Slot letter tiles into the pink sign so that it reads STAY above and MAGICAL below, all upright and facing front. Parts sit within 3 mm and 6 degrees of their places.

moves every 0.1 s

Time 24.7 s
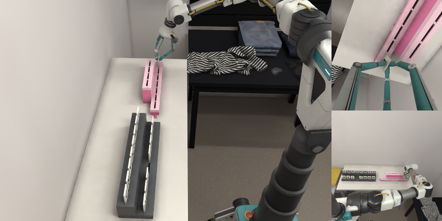C543 R489734604471596502405471504004t500490698i505505698m495505698e597633585

R501490499t500492502i510504502m490504502
R502483499t500496501m495502501
R502477499t500500501i502500500
R502469498t500501500
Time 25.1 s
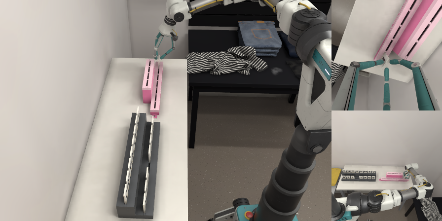C543 R489730604470596502405470504022t500482700i515508700m485508699e598632585

R500463495
R500461481499500500500
R499464463
R498471445
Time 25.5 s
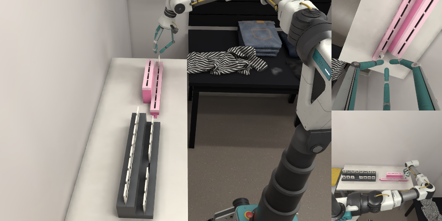C543 R489718599470595501405470505021t500483700i515508699m485508699e601631586

R498479434
R498486429
R498491427
R497494427
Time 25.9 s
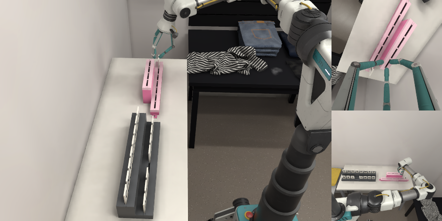C543 R488713580470595501405470505021t500483700i515508699m485508699e600631586

R497495427
R498497427
R498498427
R498499427e470499493
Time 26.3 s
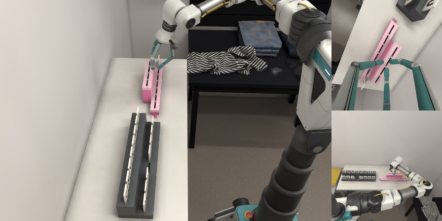C543 R487712552470596501405470505021t500483700i515508699m485508699e593632584

R497500427e466496491
R498501427e464498488
R498501427e460501485
R498502427e459503483
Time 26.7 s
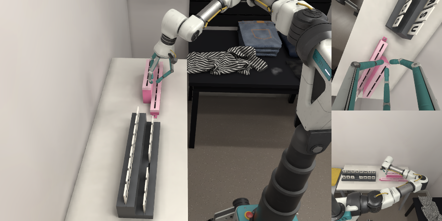C543 R485712528470595501405470505021t500483700i515508699m485508699e581631580

R498502427e456504479
R497503428e455504476
R498503427e452504471
R498504428e453505468
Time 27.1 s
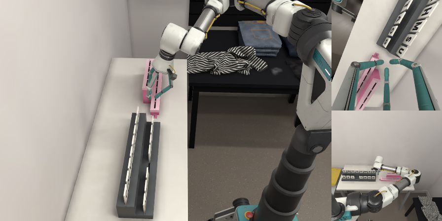C543 R484713504470596501405470505021t500483700i515508699m485508699e564632572

R498506427e454506466
R497507428e455507462
R498512429e456510458
R498519436e462513459
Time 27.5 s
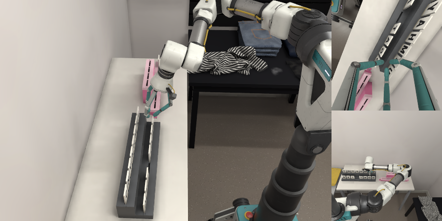C543 R483716479470596501405470505021t500483700i515508699m485508699e548634558

R499528446
R500536465
R500539482
R501535495
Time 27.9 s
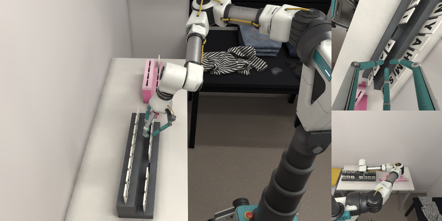C543 R482727465471596501404471505021t500483700i515508699m485508699e539641547

R502526500
R501516500
R501510499
hold
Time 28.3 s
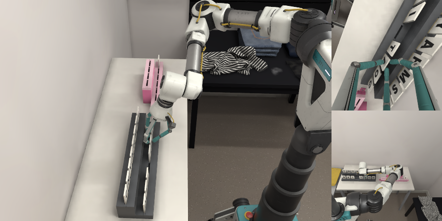C543 R482735465470596501405470505021t500483700i515508699m485508699e539645546

hold
R502500499
hold
hold
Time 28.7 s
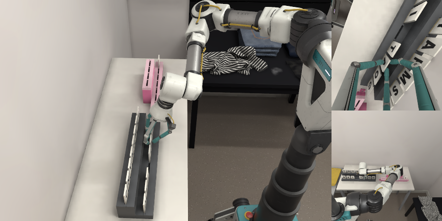C543 R483736465470596501405470505021t500483700i515508699m485508699e540646546

hold
hold
hold
R501499500
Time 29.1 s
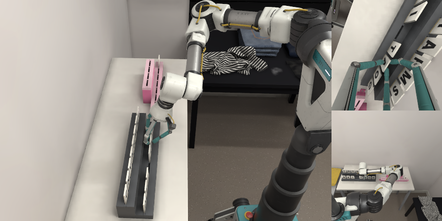C543 R483736465470596501405470505021t500483700i515508699m485508699e540646546

hold
hold
hold
hold
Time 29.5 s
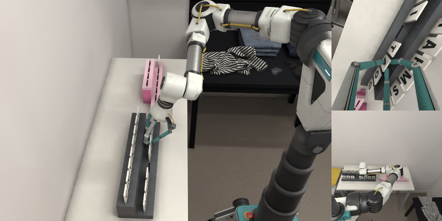C543 R483736465470596501405470505021t500483700i515508699m485508699e540646546

hold
Rt500502500i499500500m501500500
Rt500505500i496498500m504498500
Rt500505500
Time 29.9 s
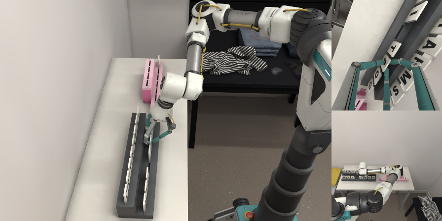C543 R483736465470596501405470505020t500484700i514508699m486508699e540646546

Rt500505500i496498500m504498500
Rt500505500i496498500m504498500
Rt500502500i496498500m504497500
Rt500500499i496497500m504497500
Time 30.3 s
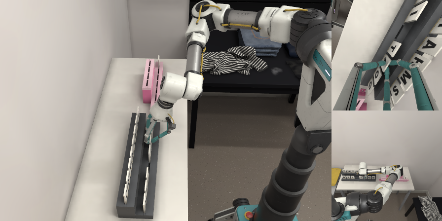C543 R483736465470596501405470505009t500490700i509506700m491506700e540646546

Ri495497500m505497500
Ri495497500m505496500
Ri495497500m505497500
Rt500510497i489493494m511493494
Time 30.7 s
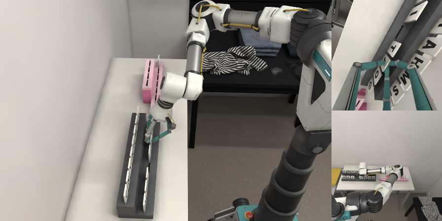C543 R483736465470596501405470505004t500488699i506504701m495504701e540646546

Rt500522491i475485485m526485485
Rt500532485i462478475m538478475
R501496499t500531485m538478475
R501492499t500530486
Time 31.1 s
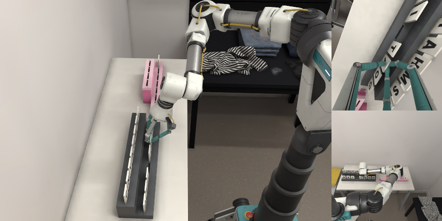C543 R483736465471596501405471505000t500492697i503503699m497503699e540646546

R501487499i463477476e500491503
R501483499
R501478499
R501472499
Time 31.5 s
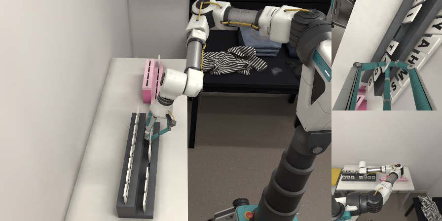C543 R483731465470595501405470505000t500492697i503504699m497503699e539643547

R501462500
R501450501
R502448514e510471516
R503453530
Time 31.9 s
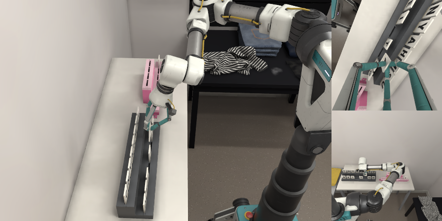C543 R483717466470595500405470505000t500492697i503504699m497503699e540636549

R504467548
R505481560
R505491566
R506498567
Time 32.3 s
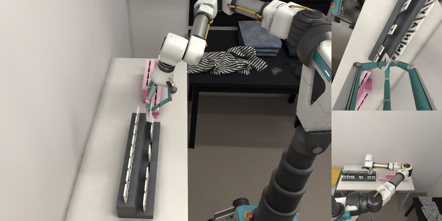C543 R484708485470595500405470505000t500492697i503504699m497503699e552631563

R506500567501500499500e549498537
R506501567e549497533
R505501567e548498529
R505502567e548500526
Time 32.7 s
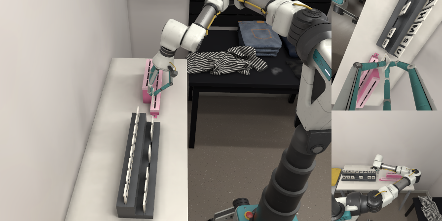C543 R485709508471596501404471504000t500492697i503504699m497503699e568630574

R505502567e547500523
R505502567
R505502567
R505502567
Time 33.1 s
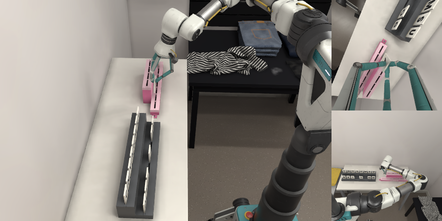C543 R486710531471596501404471504000t500492697i503504699m497503699e583631581

R505503567
R505503567
R505505567
R505505567
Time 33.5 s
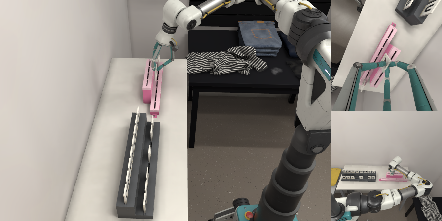C543 R488712554471596501404471504000t500492697i503504699m497503699e595631584

R505506566
R506508566
R506510564
R505514561
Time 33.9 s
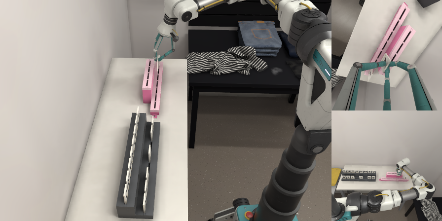C543 R489715577471596501404471504000t500492697i503504699m497503699e601631586

R504519548
R503526532
R502526515
R502523504
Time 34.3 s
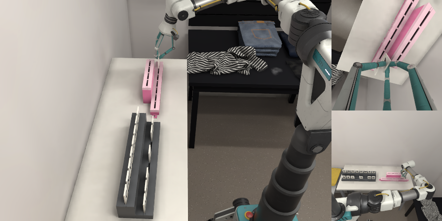C543 R490722590471596501404471504000t500492697i503504699m497503699e601632586

R501515499
R502510498
R501505498
hold
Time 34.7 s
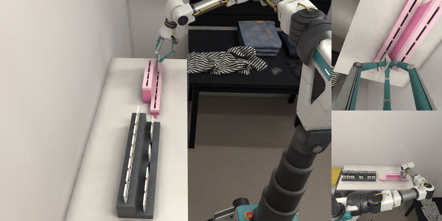C543 R490728591471596501404471504000t500492697i503504699m497503699e600632585

hold
R501498499
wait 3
R500499498
R500500498
R500503498
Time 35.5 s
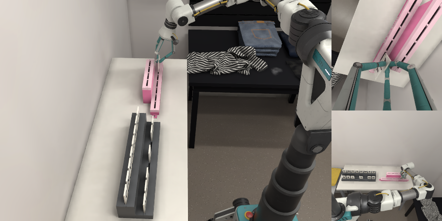C543 R489729591471596501404471504000t500492697i503504699m497503699e600632585

R501506499
R501508499
R500509499
R499509499
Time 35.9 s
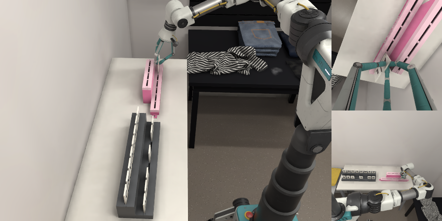C543 R489731591471596501404471504000t500492697i503504699m497503699e599633585

R499508499
hold
hold
hold
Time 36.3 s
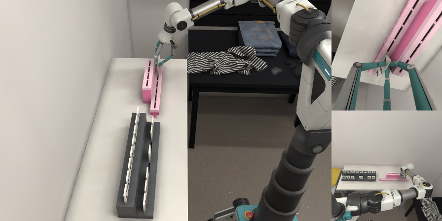C543 R489734591471596501404471504000t500492697i503504699m497503699e597633585

hold
R501499498t500526489i467479479m533479479
Rt500513495i483489490m517489490
Rt500498500i503500498m497500498
R500498499t500492502i511504500m490505500
R500494499t500492502i510504501m490504501
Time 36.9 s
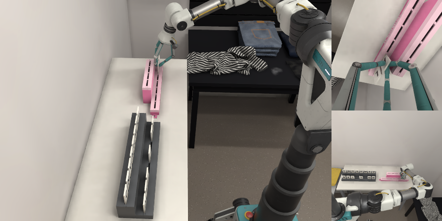C543 R489734591471596501404471504006t500488698i507505698m493505698e597634585

R500490499t500493502i509504502m491504502
R501483499t500498501m497501501
R501477499t500501500
R501469499i501502501
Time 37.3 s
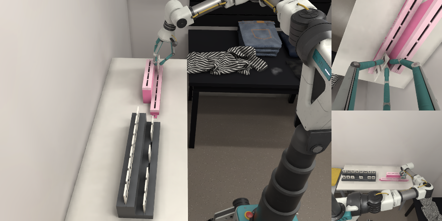C543 R488730591471596501404471504022t500483700i515508699m485508700e598633585

R501464496
R499462481i500501500
R497464464i499499500
R494471446
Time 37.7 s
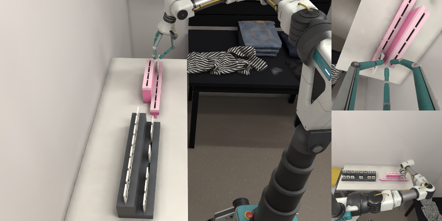C543 R488718587471596501404471504021t500484700i515509700m486508700e600631586

R493478437i499499500
R492485432
R493489430
R492490429
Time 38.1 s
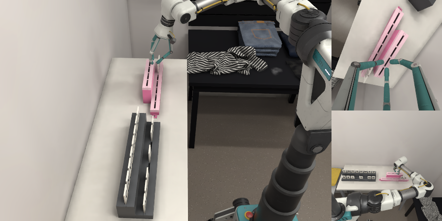C543 R485712565471596501404471504021t500484700i515508700m486508700e595632585

R492490429
R492491429500500500500
R492492429
R492492430
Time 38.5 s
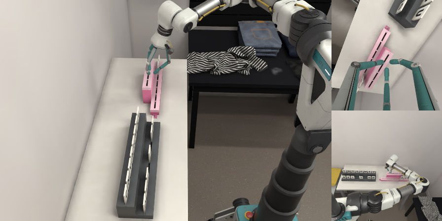C543 R482710541471596502404471504021t500484700i515508700m486508700e585633582

R492492430e460486485
R493492430e457482481
R492491430
R493492428
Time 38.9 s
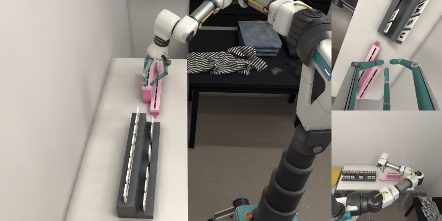C543 R479707518471596502404471505021t500484700i515508700m486508700e570630575

R492493429
R492493430
R492493430
R492493430
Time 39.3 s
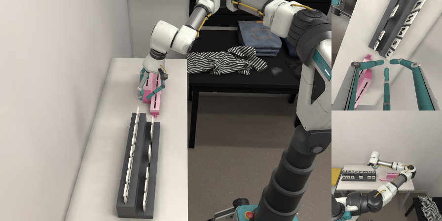C543 R476705494471596502404471505021t500484700i515508700m486508700e554629564

R492493429e457494458
R493493429e460493456
R493493429e462492453
R493494430
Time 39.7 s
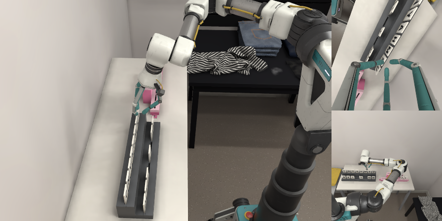C543 R473704471471596502404471505021t500484700i515508700m486508700e539628548

R492494430
R492495429
R492496429e471500442
R493497429e475500440
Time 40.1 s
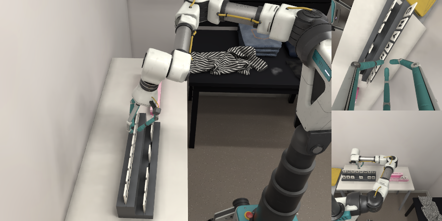C543 R470702447471596502404471505021t500484700i515508700m486508700e528627529

R492497430500500501500e478499438
R492498430e482501437
R492502430e486505436
R493505430e490507435
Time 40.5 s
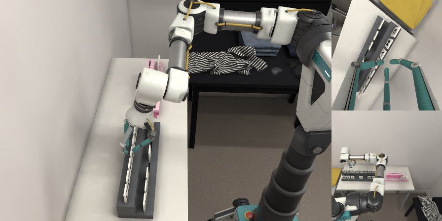C543 R467702423471596502404471505021t500484700i515508700m486508700e522627507

R493510432e494508435
R494519439
R495529450
R497537468
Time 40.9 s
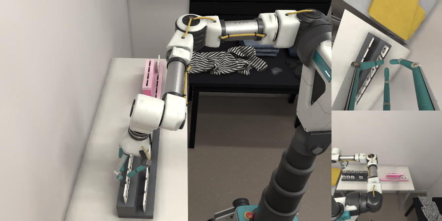C543 R465708402471596502404471505021t500484700i515508700m486508700e520631485

R499539485
R500533496
R501525501
R502516500
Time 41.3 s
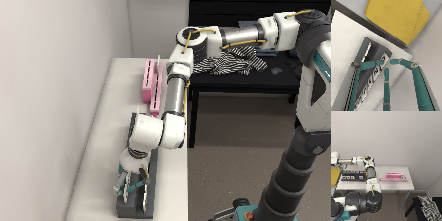C543 R464720398471596502404471505021t500484700i515508700m486508700e521638481

R502509499
R501504499
hold
hold
